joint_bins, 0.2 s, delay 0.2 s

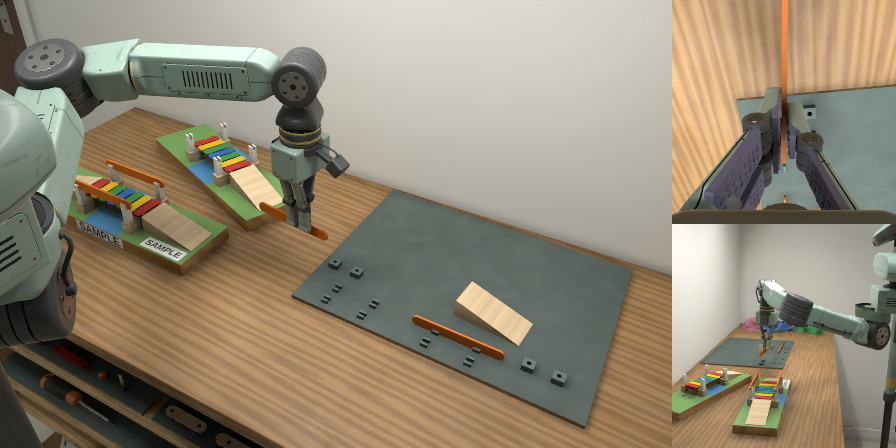R joints -43 108 79 113 70 92 26, 643 -125 115, 0 0 -100, 99 -13 0, 3. Torso joints 618. Base. Camera -32 -551 693, 71 38 -60, 49 -87 2

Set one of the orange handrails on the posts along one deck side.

114 125 125 116 131 135 160 0 128 128 128 128
